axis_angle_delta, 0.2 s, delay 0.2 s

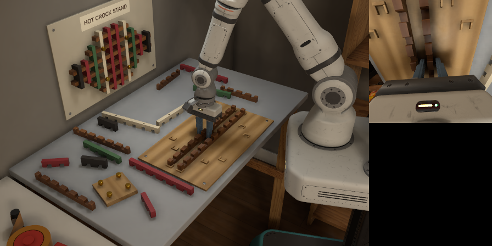R 446 -64 823, 0 0 -100, 92 -40 -1, 27. Base. Camera 238 1113 1671, 19 -81 -56, -98 -22 -2

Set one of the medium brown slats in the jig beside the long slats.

position: 0.0 0.0 1.1; rotation: 0.82 -0.44 -0.35 0.1
base: 0.0 0.0 0.0
